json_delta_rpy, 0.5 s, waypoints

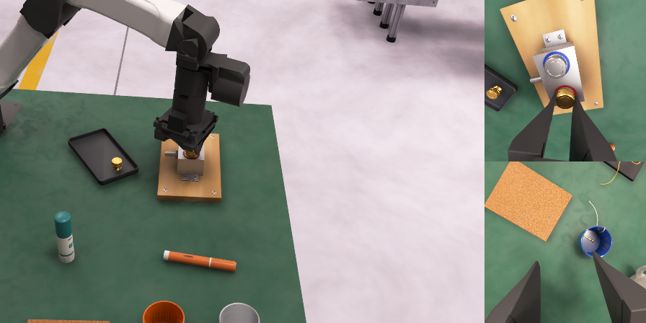R 347 -316 107, 34 19 -92, 77 -62 16, 75. L 489 259 73, -4 -8 -100, 96 -27 -2, 25. Camera 613 -622 776, -2 77 -63, 99 12 11

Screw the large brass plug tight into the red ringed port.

{"right": {"position": {"x": -0.1, "y": 0.1, "z": -0.1}}, "left": {"position": {"x": 1.4, "y": 0.4, "z": 0.0}, "rotation": {"roll": 0.0, "pitch": -0.1, "yaw": -19.6}, "grip": 0.52}}
